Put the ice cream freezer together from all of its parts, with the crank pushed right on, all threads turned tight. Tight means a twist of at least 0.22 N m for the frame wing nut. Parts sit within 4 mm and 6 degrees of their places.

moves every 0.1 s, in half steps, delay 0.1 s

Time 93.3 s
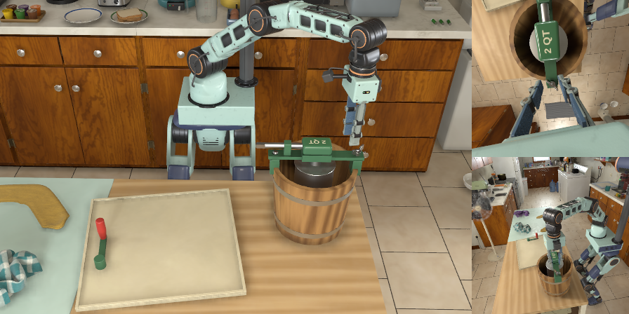C537 R577693538500600500485500599039e524642604

R401480468500500503516
R396488465502500504500
R393494468500500506500
R393500471
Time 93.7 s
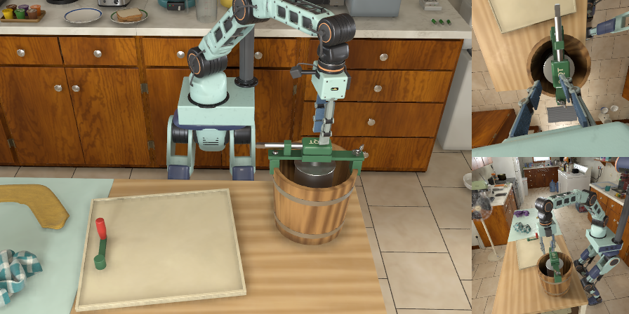C537 R555688531498600500485500599052e513634605

R393504471499500504500
R390508471499502504500
R394510472499502504500
R394512472500500506500
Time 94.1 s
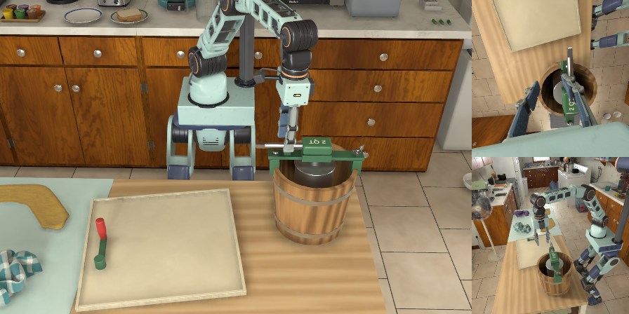C537 R532690525495600499486500599055e504629606

R396514471
R394518469499500504500
R394520472499500504500
R396522473499500504500
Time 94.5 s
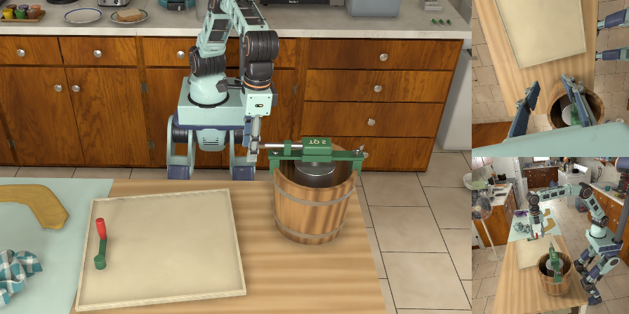C537 R508693519492600499486500599055e496627605

R397524472499502504500
R397526472499502504500
R397528472499500504500
R397530472499500504500
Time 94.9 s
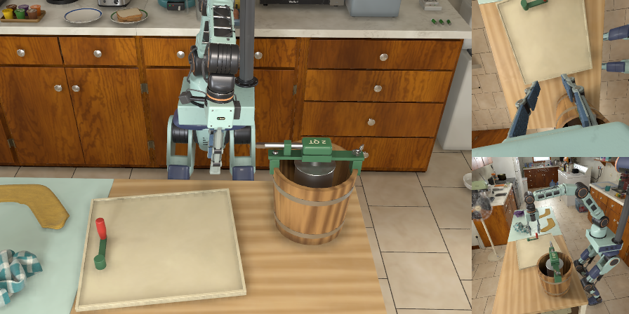C537 R486699513490599499486500599055e489628601

R400532472499500504500e464516474
R399536473500500506500e461520471
R399540473499500504500
R402544473499500504500
